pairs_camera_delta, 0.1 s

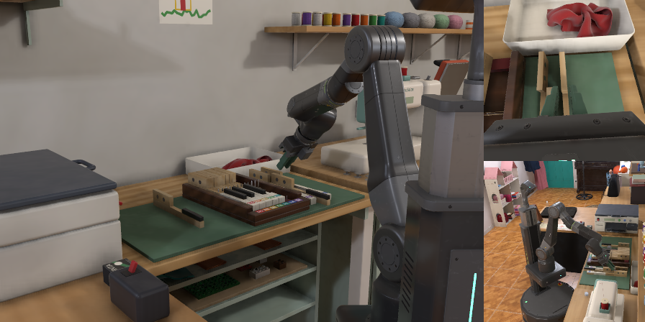R 132 12 1589, -42 63 65, 75 -16 64, 19. Base. Camera 469, 0 -97 -24

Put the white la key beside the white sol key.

position x=-6 y=+11 z=+10 rotation rx=-0.1 ry=+0.0 rz=+0.0 | base forward=+0 left=+0 turn_left=+0.0
